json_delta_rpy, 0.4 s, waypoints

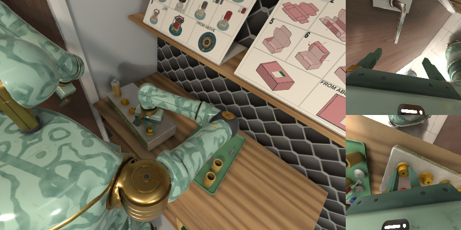R 404 -104 105, -1 -1 -100, -9 100 -1, 26. L 310 251 283, 2 67 -74, -25 -72 -65, 110. Base. Camera -32 -308 772, 63 15 -76, 32 -94 8

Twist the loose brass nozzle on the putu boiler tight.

{"right": {"position": {"x": 0.6, "y": -0.1, "z": 0.8}, "rotation": {"roll": 0.0, "pitch": 0.0, "yaw": -12.5}, "grip": 0.00}, "left": {"position": {"x": -0.1, "y": 0.0, "z": 0.0}}, "base": {"forward": -0.1, "left": 0.1, "turn_left": 0.0}}
